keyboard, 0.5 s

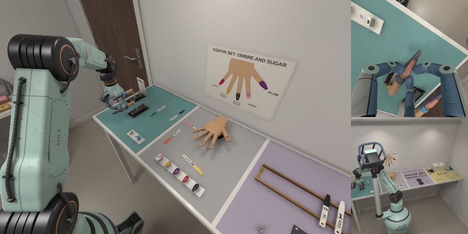R -335 517 678, 1 100 -3, -72 3 69, 20, tips 0 -19 132, 15 9 132, -15 9 132. Base. Camera 1449, -4 66 75, 100 6 0

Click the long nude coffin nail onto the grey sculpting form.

> r12 z10 thumb 0 -4 0 index 4 2 0 middle -4 3 0
